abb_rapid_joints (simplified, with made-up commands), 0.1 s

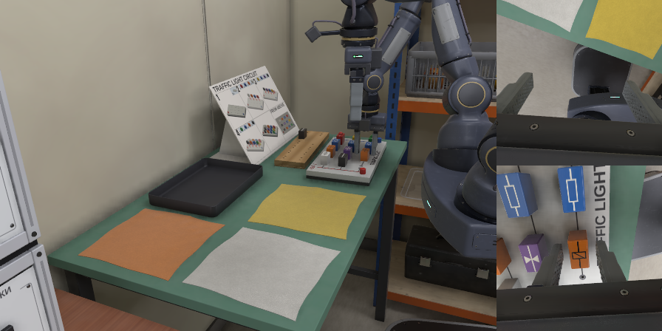R joints 3 17 -8 131 -34 32 121, 321 -262 60, 0 0 -100, -98 21 0, 40. L joints -30 3 -14 97 -19 86 19, 369 210 322, 0 0 -100, 0 -100 0, 110. Torso joints 495. Base. Camera 390 1112 550, 21 -91 -37, -98 -20 -4
T_ROB_R: MoveAbsJ [2.5,17.5,-8.2,131.3,-33.6,32.2,120.9], v10, fine, tool0;
T_ROB_R: g_MoveTo 39.7;
T_ROB_L: MoveAbsJ [-30.3,2.5,-13.8,97.3,-18.7,86.4,18.7], v10, fine, tool0;
T_ROB_L: g_MoveTo 110.0;
Set_torso [495.4];
Set_base [0.0,0.0,0.0];

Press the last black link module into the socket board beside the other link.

T_ROB_R: MoveAbsJ [1.9,13.9,-7.0,130.5,-31.2,36.7,119.1], v150, fine, tool0;
